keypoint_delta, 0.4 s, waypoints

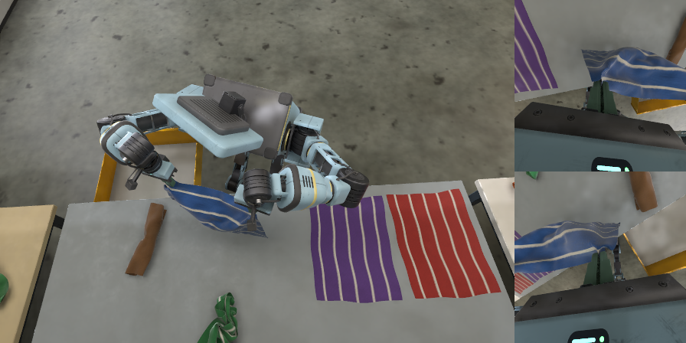R -338 860 396, 13 99 -4, -92 14 36, 2. L -57 863 297, -12 99 5, -93 -13 34, 2. Base. Camera 2000, -4 89 45, 100 5 0

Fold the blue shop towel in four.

R501515511493501503502499500 L510514507507502499499500502 B500500500
